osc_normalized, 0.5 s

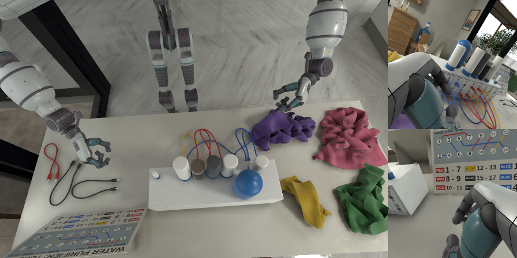R 635 -284 92, 0 64 -77, 100 -1 -1, 12, tips 24 35 133, 26 81 136, 9 55 93. L 476 479 188, 8 -90 -43, -98 0 -18, 11, tips 24 -36 133, 26 -81 135, 9 -55 93. Base. Camera 952 131 970, -43 -2 -90, 6 100 -5

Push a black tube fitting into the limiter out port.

[0.481, -0.257, -0.257, 0.121, -0.004, -0.011, 0.80, 0.000, 0.000, 0.000, 0.000, 0.000, 0.000, 0.000, 0.000, 0.000, 0.000, 0.000, 0.000, 0.000, 0.000, 0.000, 0.81, 0.000, 0.000, 0.000, 0.000, 0.000, 0.000, 0.000, 0.000, 0.000, 0.000, 0.000, 0.000]
